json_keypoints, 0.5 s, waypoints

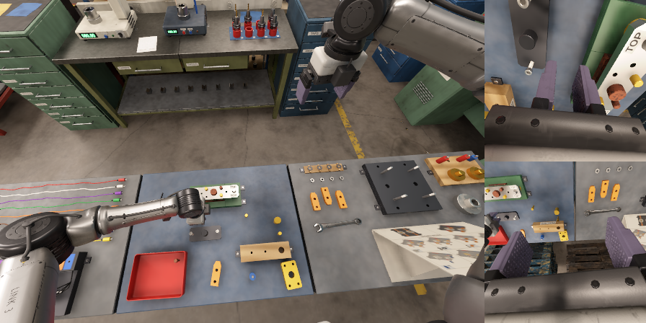R 536 -275 1377, 0 0 -100, 0 -100 0, 94. L 390 123 971, 0 0 -100, 99 -12 0, 24. Base. Camera 223 -12 1691, 45 -9 -89, -19 -98 0
{"right": {"points": [536.4, -274.9, 1497.0, 536.4, -218.1, 1376.9, 536.5, -332.1, 1377.1]}, "left": {"points": [390.6, 122.7, 1091.5, 411.9, 120.3, 971.4, 368.5, 125.5, 971.6]}, "base": [0.0, 0.0, 0.000]}

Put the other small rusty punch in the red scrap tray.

{"right": {"points": [536.2, -275.0, 1496.7, 536.2, -218.1, 1376.7, 536.2, -332.1, 1376.8]}, "left": {"points": [488.4, 34.3, 1097.1, 510.5, 32.0, 977.1, 467.1, 36.8, 977.0]}}
